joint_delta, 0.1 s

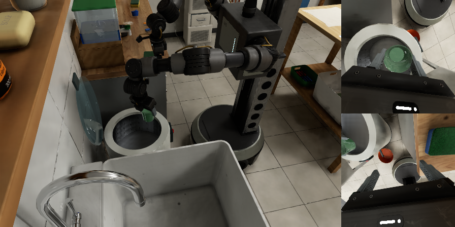R joints 137 -16 -135 79 -35 54 -166, 524 52 377, 0 0 -100, 0 -100 0, 110. L joints 108 19 -130 58 -72 51 -6, 614 263 253, -22 -24 -94, -74 68 0, 62. Torso joints 530. Camera 665 1073 1050, -14 -69 -71, -98 20 -1

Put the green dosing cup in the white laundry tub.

R500500500501500500500500 L500502502501499498502497
